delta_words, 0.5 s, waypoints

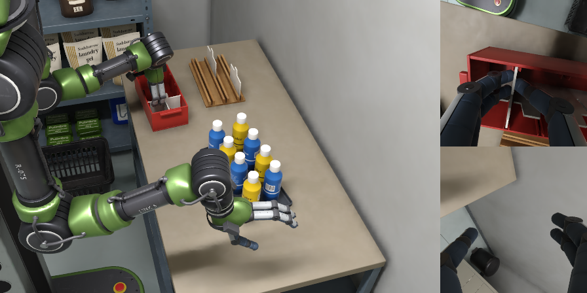R 137 915 648, 78 62 6, 62 -78 5, 100, tips 0 -59 146, 12 58 147, -12 58 147. L -169 1077 1261, 4 100 -8, -40 9 91, 0, tips 0 8 145, 12 -7 147, -12 -8 146. Base. Camera 1153, 2 71 70, 100 -3 0

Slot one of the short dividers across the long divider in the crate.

R right 0 open 1t500500500i500500501m500500500 L right 0 tipaway 0 open 1t500502500i500498500m500498500 B500500500
